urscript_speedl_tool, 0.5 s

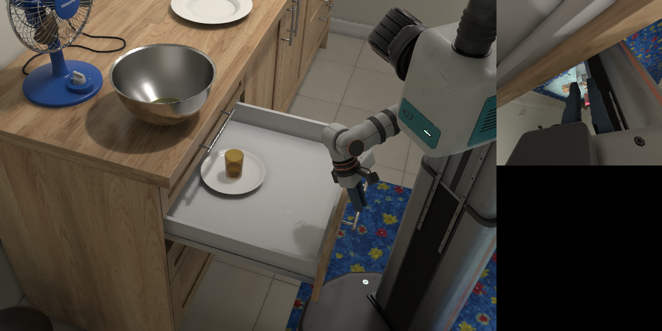R 329 1060 971, 37 89 -27, 59 0 81, 14. Camera 1795, 2 69 72, 100 -4 0

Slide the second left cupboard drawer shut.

speedl(in_tool([0.001, -0.004, 0.036, 0.01, -0.07, 0.01]), a=5)
rq_move(219)
